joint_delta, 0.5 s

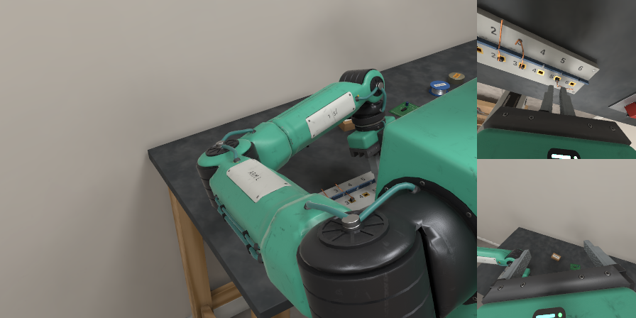R joints 31 69 29 134 -98 95 14, 441 -420 1337, 87 16 -47, 29 -93 21, 110. L joints 69 -11 -86 73 -91 91 90, 421 -225 906, -37 -5 -93, 11 -99 1, 13. Torso joints 675. Camera -109 493 1601, 67 -44 -59, -58 -81 -6

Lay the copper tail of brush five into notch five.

R501501499500500499501500 L543455444501461528206500
